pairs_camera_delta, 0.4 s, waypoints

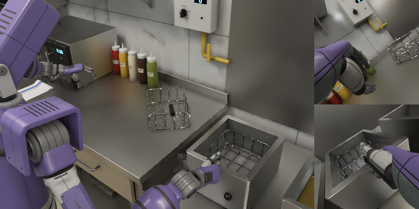R 174 229 1152, -5 2 100, 100 -5 6, 0, tips 65 95 80, 22 54 84, 5 52 83, -12 51 80. L -350 -121 1618, 58 57 58, -75 66 10, 37, tips 15 -21 124, 21 -73 126, 4 -72 125, -12 -73 122. Camera 1809, -5 -84 -53

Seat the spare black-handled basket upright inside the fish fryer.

R: position x=+2 y=-3 z=+1 rotation rx=+0.7 ry=-0.1 rz=-1.0 thumb thumb_x=-1 thumb_y=+1 thumb_z=-1 index index_x=+0 index_y=+4 index_z=+0 middle middle_x=+0 middle_y=+10 middle_z=+8 ring ring_x=-1 ring_y=+1 ring_z=+2 | L: position x=+1 y=+1 z=+1 rotation rx=-0.1 ry=+0.0 rz=+0.1 grip=-1 thumb thumb_x=+0 thumb_y=+0 thumb_z=+0 index index_x=+0 index_y=+0 index_z=+0 middle middle_x=+0 middle_y=+0 middle_z=+0 ring ring_x=+0 ring_y=+0 ring_z=+0
